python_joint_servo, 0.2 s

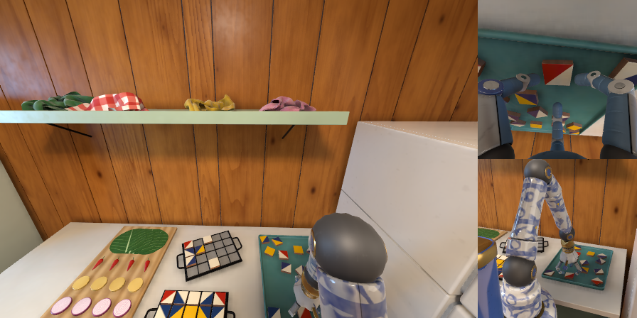R joints -4 25 -16 132 42 13 -116, 453 -68 31, 25 -2 -97, 40 91 9, 60, tips 0 -38 140, 33 19 140, -33 19 140. Torso joints 504. Base. Camera 33 154 768, 94 3 -35, 4 -100 0
arm.servo_j([-0.066, 0.440, -0.286, 2.300, 0.731, 0.220, -2.024])
arm.gripper.move(0.060)
arm.move_thumb(0.000, -0.038, 0.140)
arm.move_index(0.033, 0.019, 0.140)
arm.move_middle(-0.033, 0.019, 0.140)
torso.move(0.504)
base.move(0.000, 0.000, 0.000)

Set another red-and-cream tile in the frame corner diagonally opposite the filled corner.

arm.servo_j([-0.041, 0.454, -0.252, 2.303, 0.749, 0.195, -2.040])
arm.move_index(0.033, 0.020, 0.140)
